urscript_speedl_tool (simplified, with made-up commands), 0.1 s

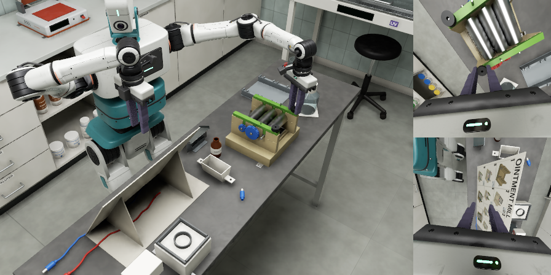R -208 806 963, 1 100 0, 72 -1 -69, 40. L 344 960 1248, 0 100 0, -50 0 87, 26. Base. Camera 1122, 0 66 75, 100 0 0

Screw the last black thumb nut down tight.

right: speedl(in_tool([0.000, 0.000, 0.000, 0.00, 0.00, 0.00]), a=5)
right: rq_move(176)
left: speedl(in_tool([0.000, 0.000, 0.000, 0.00, 0.00, 1.07]), a=5)
left: rq_move(255)
set_base([0.000, 0.000, 0.00])
